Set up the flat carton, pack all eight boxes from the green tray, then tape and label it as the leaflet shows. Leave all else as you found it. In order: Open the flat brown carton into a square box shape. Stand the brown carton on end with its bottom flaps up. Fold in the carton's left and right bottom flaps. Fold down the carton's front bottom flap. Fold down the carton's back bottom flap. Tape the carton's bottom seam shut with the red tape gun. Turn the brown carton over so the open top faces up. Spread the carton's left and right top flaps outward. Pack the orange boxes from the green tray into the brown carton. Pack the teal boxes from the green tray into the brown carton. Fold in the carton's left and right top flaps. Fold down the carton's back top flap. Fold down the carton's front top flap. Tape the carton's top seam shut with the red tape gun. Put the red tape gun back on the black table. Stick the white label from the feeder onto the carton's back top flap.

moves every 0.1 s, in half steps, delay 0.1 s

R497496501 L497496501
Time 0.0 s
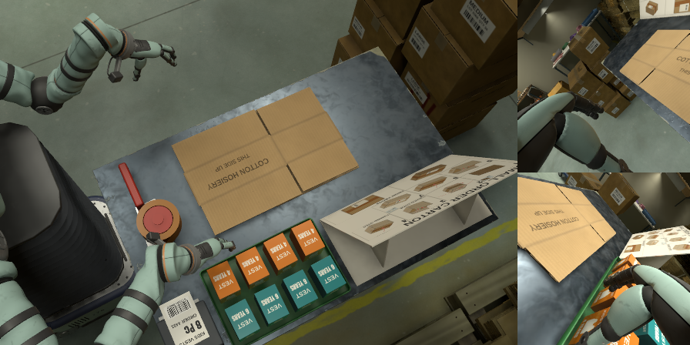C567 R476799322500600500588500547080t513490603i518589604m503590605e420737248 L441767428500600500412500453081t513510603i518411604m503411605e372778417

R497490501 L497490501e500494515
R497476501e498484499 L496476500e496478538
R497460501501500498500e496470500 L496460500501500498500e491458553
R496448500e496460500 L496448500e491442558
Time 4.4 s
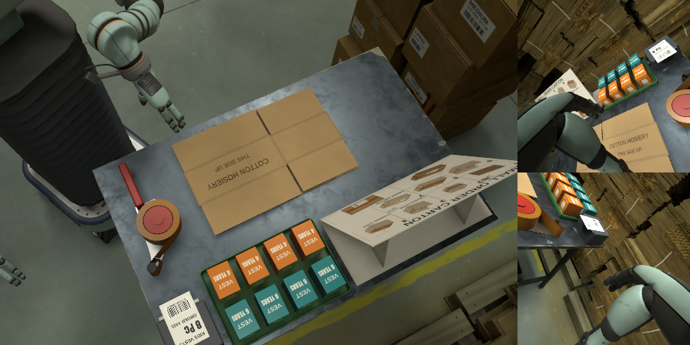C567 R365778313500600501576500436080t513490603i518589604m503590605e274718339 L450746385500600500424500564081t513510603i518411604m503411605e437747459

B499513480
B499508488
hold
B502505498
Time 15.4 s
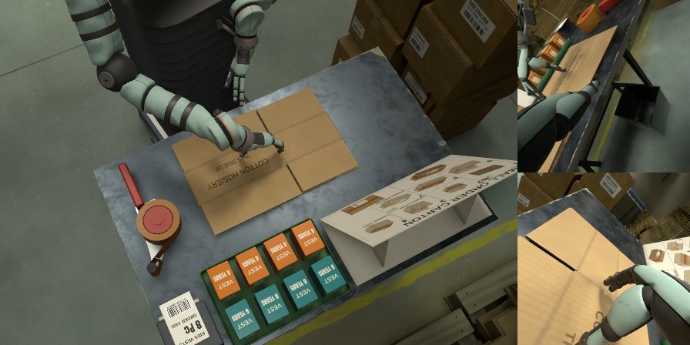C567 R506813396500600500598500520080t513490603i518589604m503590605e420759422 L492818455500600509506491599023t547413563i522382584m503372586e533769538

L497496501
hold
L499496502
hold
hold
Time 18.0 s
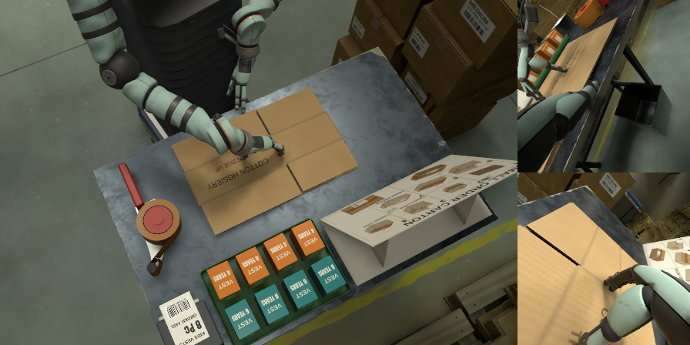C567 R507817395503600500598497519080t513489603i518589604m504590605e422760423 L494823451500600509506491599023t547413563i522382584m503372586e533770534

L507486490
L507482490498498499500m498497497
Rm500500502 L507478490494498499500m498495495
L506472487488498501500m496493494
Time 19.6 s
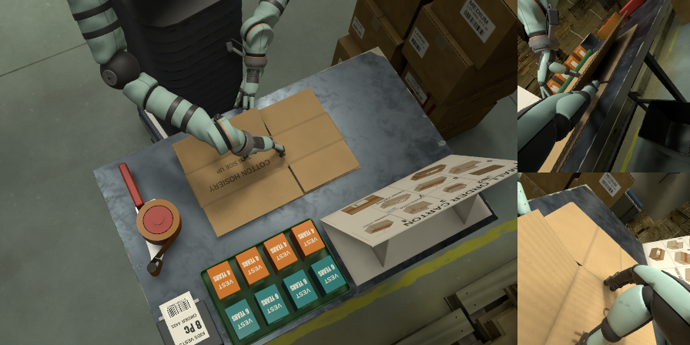C567 R507817395503600499598497519080t513489603i518589604m503592605e422759423 L499828440499598482506518598026t547413562i522381584m500367580e533770535

Rm504493502 L500522500m500499498
L502516501
Li501503503m504504505
Rm505492502 Li501503504m503504506
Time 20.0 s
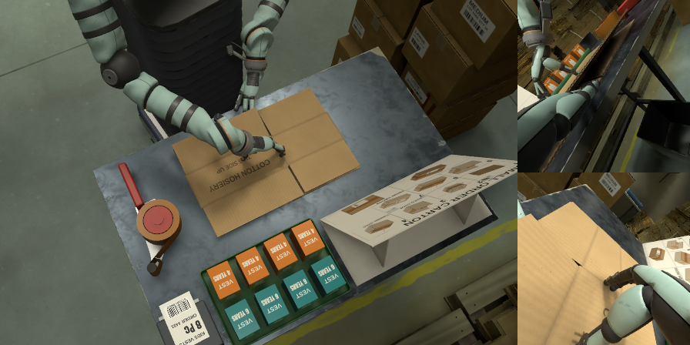C567 R507817395503600499598497519080t513489603i518589604m503592605e423759423 L499831440498598480506520598029t547413562i522377578m500366579e531770535

L500506500i501504504m503505507
Rt502502500 Li500504504m504506507
R494508504m505491502 Li500504504m504504505
R492494503 Li500505504m505505506
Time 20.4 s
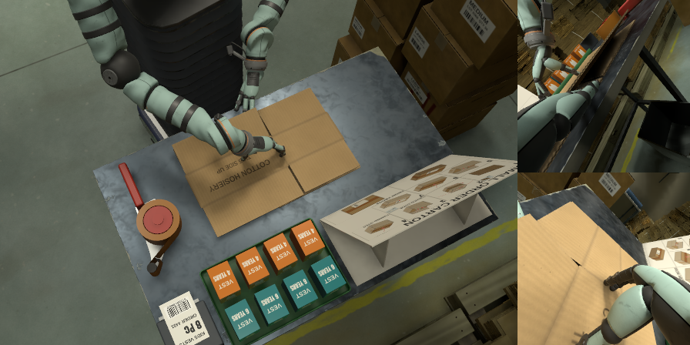C567 R507817395503600499598497519080t513489603i518589604m503591605e423759423 L499831440498598480505520598028t547413562i523378579m501367581e531771535

R479480497501498503500t501502501 Li500505504
R460472486503498495500t499500501 Li500505504m504505506
R438472478505498489500t499499500m498503499 Li499506504m503505507
R417482471505498485500t499499500m497506499 Li499505503m503506507
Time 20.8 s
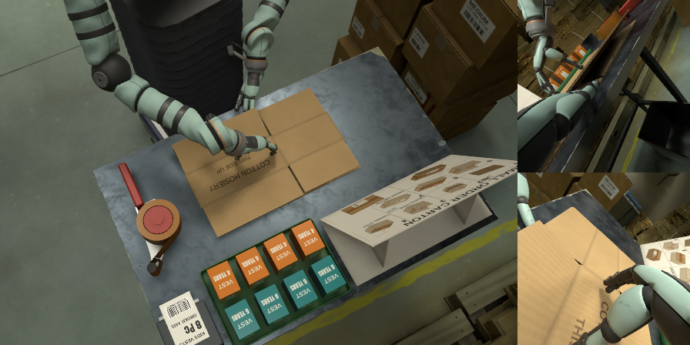C567 R501813393505600501598495520080t514490604i518589604m507583607e417760422 L499831440498598479505521598027t547413562i523378580m504368581e530771535

R406488466504498482500m497506499 Li499504501m503507509
R405490463504500482500m498503499 Li499503502m503510511
R406490466505500480500 Lm503509510
R408492466505498480500 Li499503504m503511512
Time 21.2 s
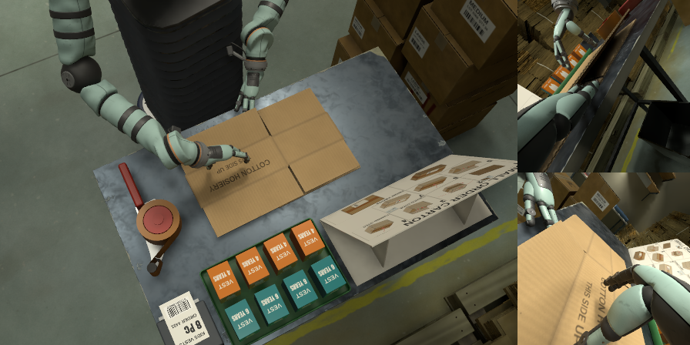C567 R479811385520598504596479520080t513490603i518589604m504589605e395762423 L499831439498598480505521598027t547413562i523379578m504368581e530771535

R419496470503498484500 Lm503511512
R438504476503500488500 Li499503504
R461514484503500493500 Li499503505m503512513
R483524494
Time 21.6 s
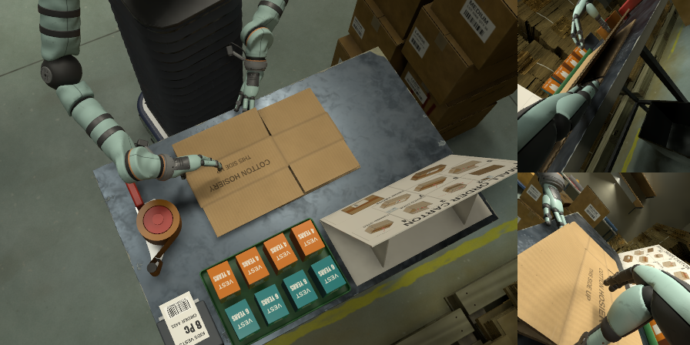C567 R466812379530595507593469520080t513490603i518589604m504589605e387761423 L499831439498598479505521598027t547413562i523379579m503368582e530771535

R496526500 Li499504505m503513514
R500522500 Lm504514514
R500514500 Li499503503
hold
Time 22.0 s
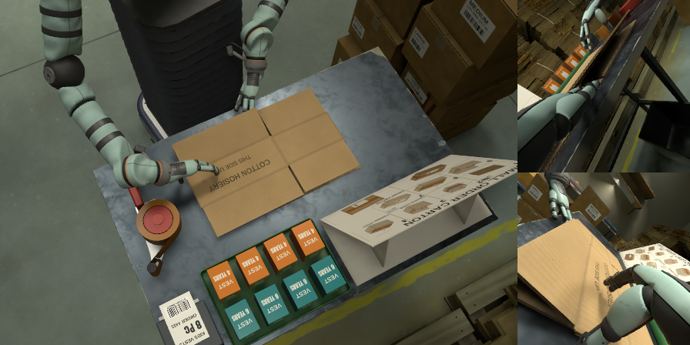C567 R465817379530595507593469520080t513490603i518589604m504589605e389762423 L499830439498598479505521598026t547413562i523379580m503369583e530771535

Lm504514514
Li500502503m504515514
Lm504515515
Li499502504m504516515
Rt499500500 Li499505506
R500500500
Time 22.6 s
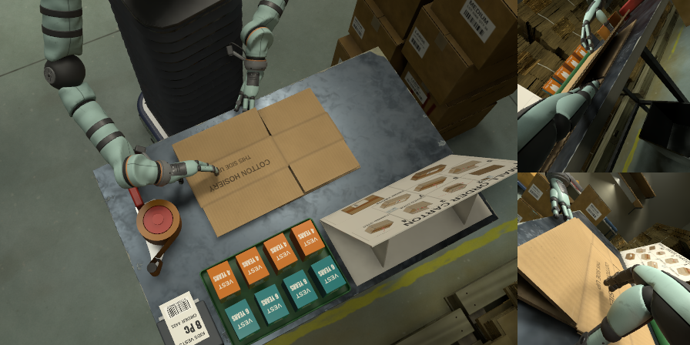C567 R465817379530595507593469520080t513490603i518589604m504589605e389762423 L499830439498598479505521598026t547413562i523379580m504369583e530771535

Li499503504m503517515
Li499504504m503517515
Li499503504
Lm503518515
R502498501 L500512504m503518516
R505498503 Li499504504
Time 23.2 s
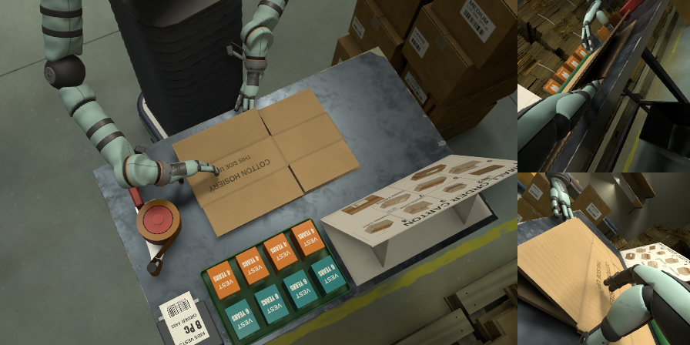C567 R465817379530595507593470520080t513490603i518589604m504589605e389762423 L499830439498598478505522597025t547413562i522379582m504370584e530771535

R512498503
R517498506
R518498508 Li499503503m504518516
R513496506
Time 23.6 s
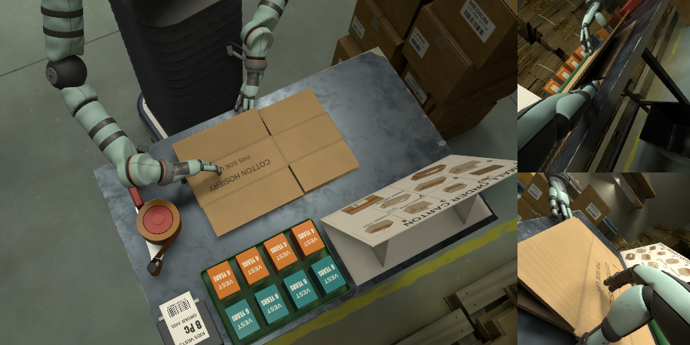C567 R468817380530595507593469520080t512489603i518589604m504589605e391762424 L499830439498598478505522597025t547413562i522380582m504370585e530771535

R509494504 Lm504519516
R505488503499500497500
R504480502500500496500t502506502
R503472503501500494500
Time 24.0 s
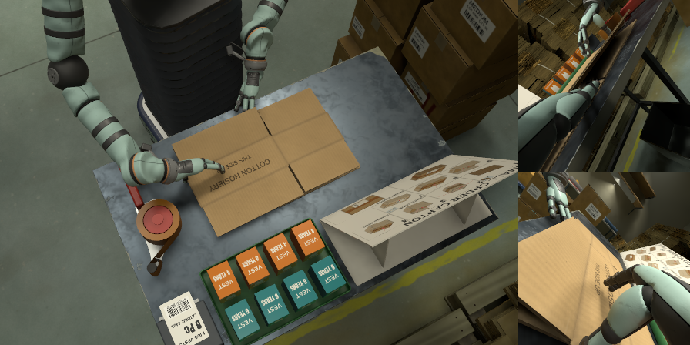C567 R469816380530595506593469520080t511485601i518589604m504589605e391762424 L499830439499598478505522597025t547413562i522380582m504371585e530771535

R503466503502500492500t502508503 Li500503502m504519516
R503464503502500490500t502508503
R503468503502500490500t502509503
R503480503t502509503 Li499504503
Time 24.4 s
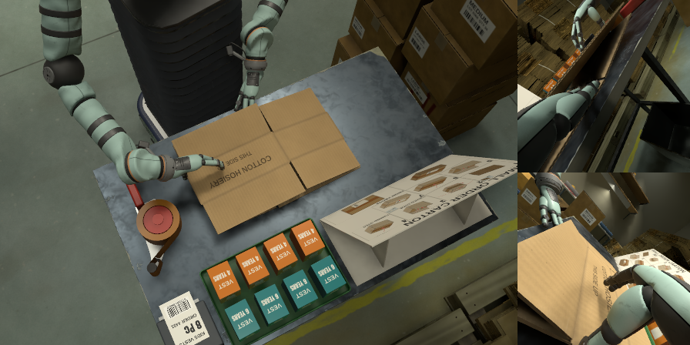C567 R469809380536593507591463520080t512486602i518589604m504589605e388762424 L499830439499598478505522597024t547413562i522381582m504371585e530771535

Rt502510503 Li499503503
Li499502502
R504496502t503510503 Li500502503
R505492503501500498500t503510503 Li500501502
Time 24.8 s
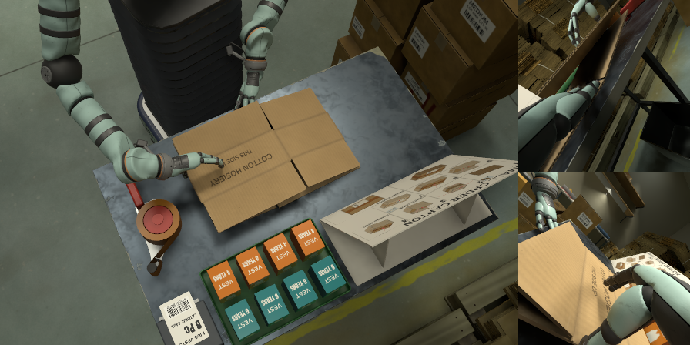C567 R469808380538592508590462520080t512487602i518589604m504589605e388762424 L499830439499598478505522597024t547413562i522381582m504371585e530771535

R506478505503500493500t503511503 Li500502503
R508462506504500486500 Li499503504
R511446509505500480500 Li500502503
R518434513505500476500t503511503 Li500502502m504520516
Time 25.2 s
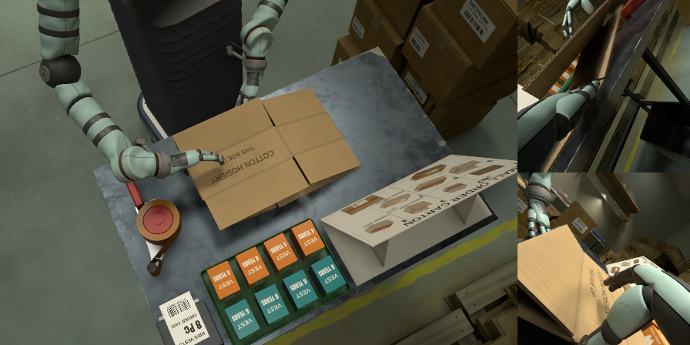C567 R470800381546588510586453519080t512488603i518589604m504589605e386762425 L499830439499598478505522597025t547413562i522380582m504371585e530771536

R529430518506500478500t503511503e505512513 Li500501502
R540430523505500485500
R556436530 Li500501501
R567442535501500498500 Li500501501m504520517
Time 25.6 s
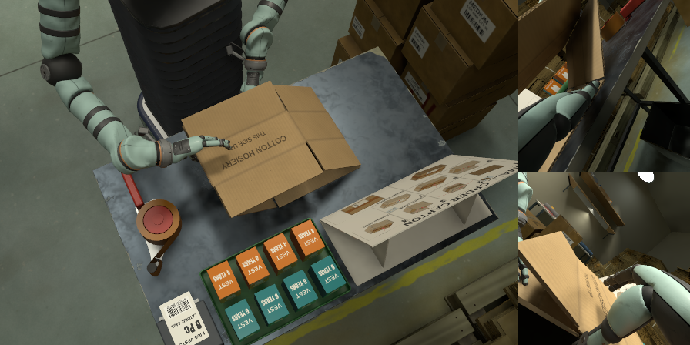C567 R478786386555583512581444518080t514494605i518589604m504589605e388764426 L499830439499598478505522597025t547413562i522380582m504371585e530771536

R575452539498500504500t502504501 Li500502502
R580462541499500506500t501502500 Li500501501
R584472543498500508500t501500500 Li500501500
R585476541498500510500t500499499e561498493
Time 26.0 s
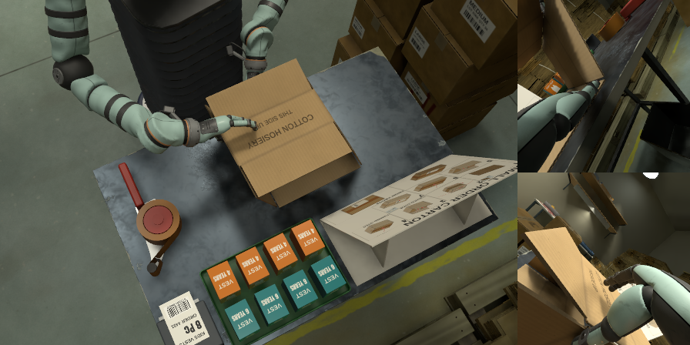C567 R495778394550586511584449519080t514495605i518589604m504589605e397763424 L499830439499598478505522597024t547413562i523380583m504371586e530771535

R585486541498500510500
R586496544498500510500t500500499 Li500500499
R584506543498502508500t499501500
R580516541497502505500t499501499 Li499500499
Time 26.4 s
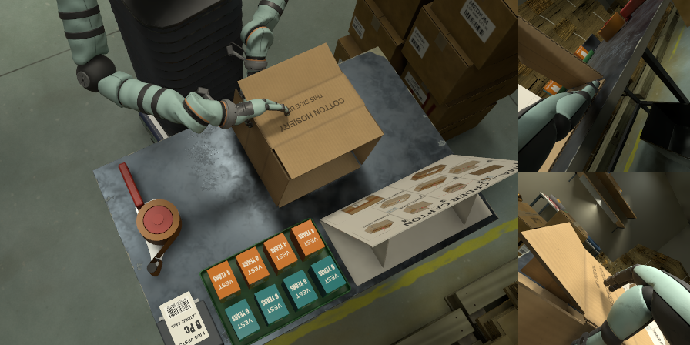C567 R512777402544589510587455519080t514493603i518589604m504589605e408762423 L499830439498598478505522597024t547413562i523380583m504371586e530771535

R576526540498500504500 Li499500498
R570532539498500504500t500503500e554490507 Li499500498
R553528529e535486496 Li500500497
R528516515t500502501e515490491 Li500499496
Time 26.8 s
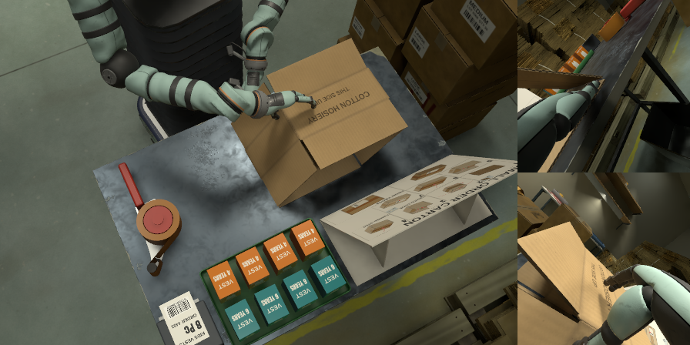C567 R529784411541591509589458519080t513493603i518589604m504589605e423760425 L499830439498598478505522597025t547413562i523379582m504371585e530771535

R487492494501500498500e485496484 Li500499496m503520517
R453468478e455498477 Li499500498
R431462468501500498500t500499501 Li500499500
R423466462502500496500t500497500 Li500498500m502521517
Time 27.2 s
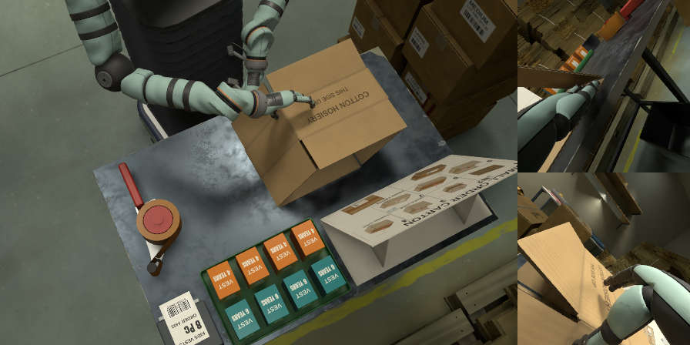C567 R521780408541591509589458519080t513494604i518589604m504589605e415759420 L499830439498598478505522597026t547413562i522379578m505370585e530771535

R430474466503500495500t500496500
R443482471t500497499 Li500502503
R468488483501498498500 Lm502522518
R489496495t500499500
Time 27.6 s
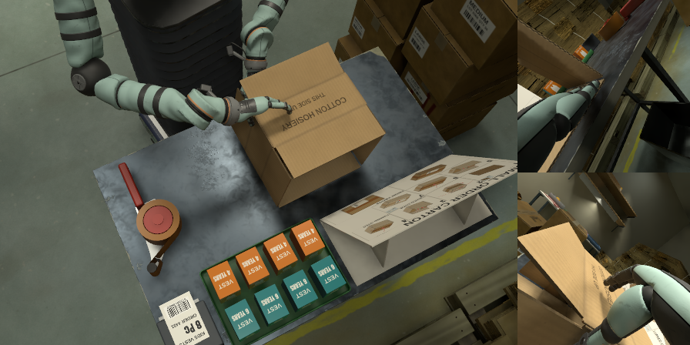C567 R510776402544589510587455519080t513490603i518589604m504589605e405759418 L499830439499598478505522597025t547413562i522379580m504371585e530771535

R500498500500500500500
hold
L499510506
L505502504i500501501
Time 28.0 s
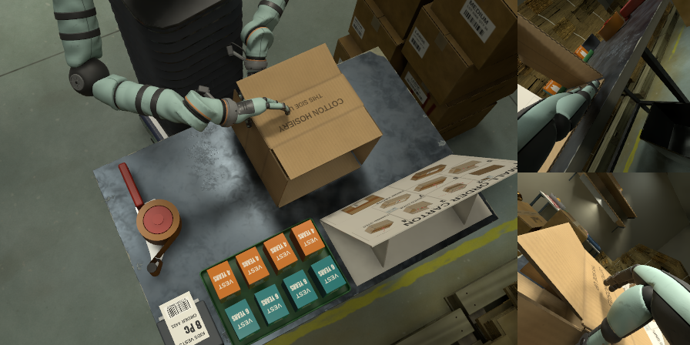C567 R510776401544589510587455519080t513488603i518589604m504589605e405759418 L499830439499598478505522597025t547413562i522379581m504371585e530771535

L512490503509500500500m502522518
Rt500501500 L519474502
L526464505m499519514
L529460522507502499500i500499500m499513508
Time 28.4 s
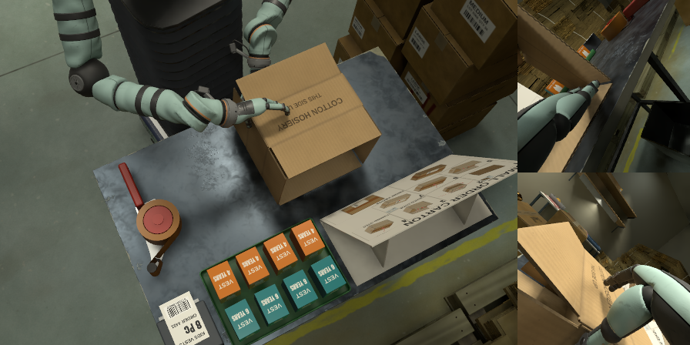C567 R510776401544589510587455519080t513490603i518589604m504589605e405759418 L503825439499598480505520598017t547413562i522380582m507387600e535768536

L528458539504506500500m498506503
L528458564502512501500m498485490e561456545
L530462582500516500500i500500499m498480485e567442560
L536466589497520501500i500501500m499483486
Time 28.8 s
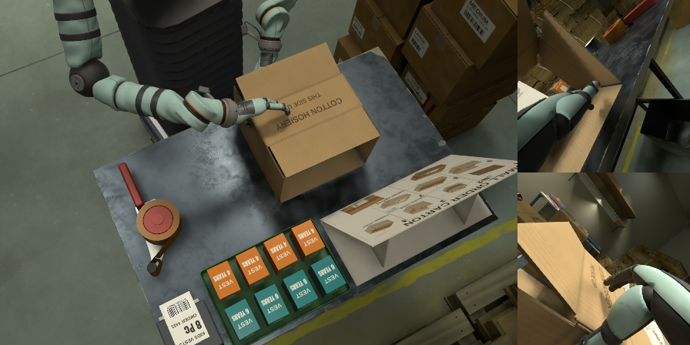C567 R510776401544589510587455519080t513489603i518589604m504589605e405759418 L509816452498598482513518597021t547413563i522379581m504380595e548759546

L544470586495526502500m499492492
L559474573489532506500i500501500m500496496
L567476560483534508500i500501500
L565480545481530507500i500498497
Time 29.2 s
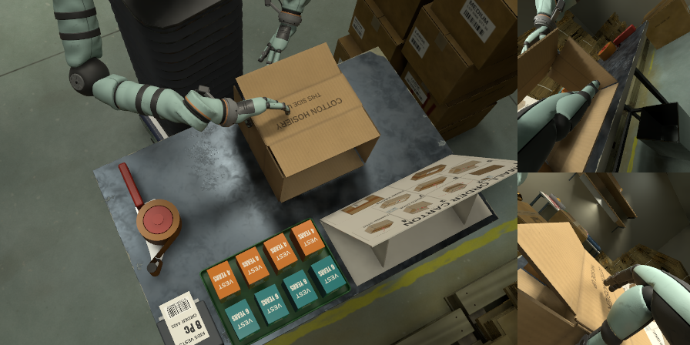C567 R510776401544589510587455519080t513489603i518589604m504589605e405759418 L521810468490596475534527590023t547413562i522383586m504371586e562739557

L553486533484524506500m500499499
L529490518492514503500
Rt500501500 Li501497496m500499498
hold
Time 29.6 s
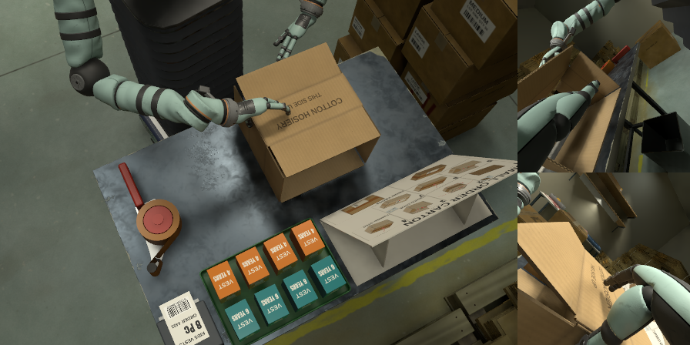C567 R510776401544589510587455519080t513489603i518589604m504589605e405759418 L528808472484594469543535583024t547413562i522382585m504370585e567730557

Rt500501500 L497498501
Lm500499498
Rt500502500 Lm500499498
Lm500499498
Rt500503500 Lt506504502i499500500m500499498
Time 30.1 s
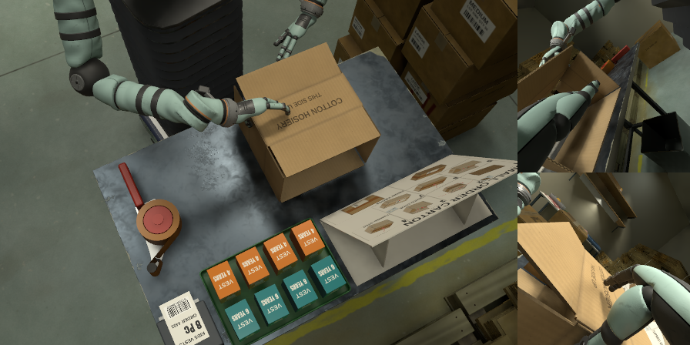C567 R510776401544589510587455519080t513491603i518589604m504589605e405759418 L528809472484594469543534584023t547413562i522382585m504373588e567729557

Rt500503501 Lt518523514i498508508m500506505
Rt500503501 Lt515548530i497518515m499520513
Lt491570538i497521514m499531514
Rt501502500 Lt453578529i497520512m500530510
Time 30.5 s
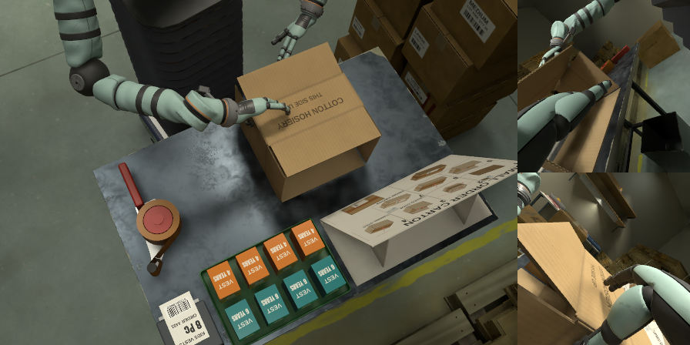C567 R510776401544589510587455519080t513493603i518589604m504589605e405759418 L528809472484594469543534584038t564441581i520394595m504386600e567729557

Lt452557514i498513506m500518503
Lt466531501
Lt487513497m500502500
Lt495505499
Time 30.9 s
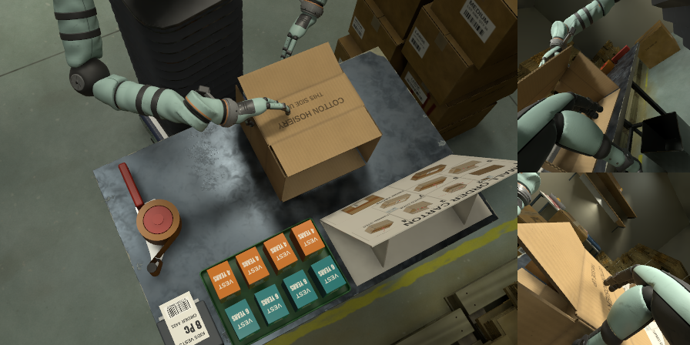C567 R510776401544589510587455519080t513494603i518589604m504589605e405759418 L528809472484594469543534584081t517507604i518410604m503410605e567729557

Lt497502499
Lt498501500
Lt499498501i500501501m500501500
L500496500497504497500t500493501i500511501m500506500
